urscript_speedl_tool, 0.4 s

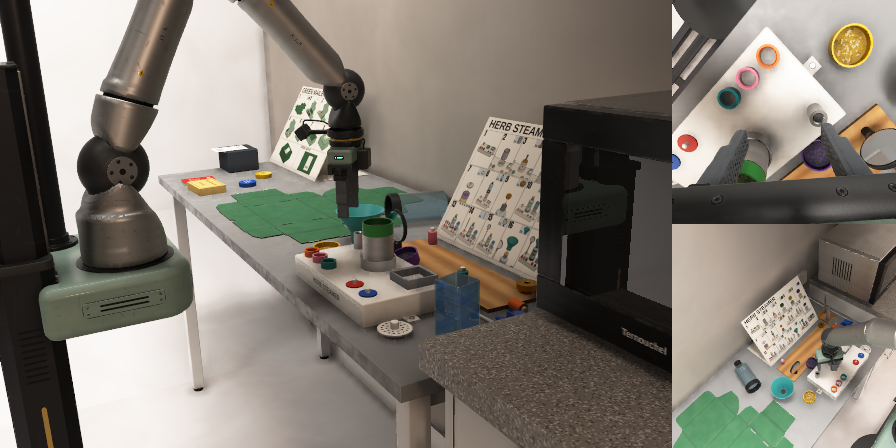R 9 347 1321, 0 100 0, 25 0 97, 72. Base. Camera 491, -1 28 96, 100 4 0

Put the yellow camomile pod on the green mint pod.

speedl(in_tool([0.124, 0.165, 0.107, 0.00, 0.00, 0.00]), a=5)
rq_move(89)
set_base([0.000, 0.000, 0.000])
